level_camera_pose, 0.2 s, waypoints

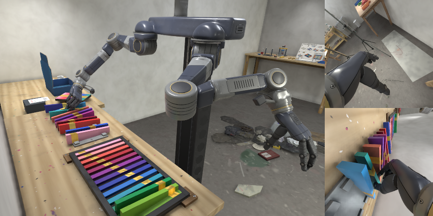R -522 473 1081, -57 68 -46, 63 0 -78, 8, tips 15 31 124, 15 64 125, 7 44 74, -10 40 66, -21 39 59. L 391 372 535, -6 100 1, -60 -4 80, 96, tips 15 12 123, 21 -106 124, 4 -106 125, -13 -107 122, -28 -104 102. Base. Camera 1371, 1 38 92, 100 -3 0
R370618520443568454563500422008t500500500i500500500m500500500r500500500l500500500 L598593384494600501440496580096t500500500i500500500m500500500r500500500l500500500 B500500500

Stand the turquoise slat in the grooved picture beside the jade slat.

R369619520443568454563500422008t500501500i501499500r500501499 L598593384495600501441496580096
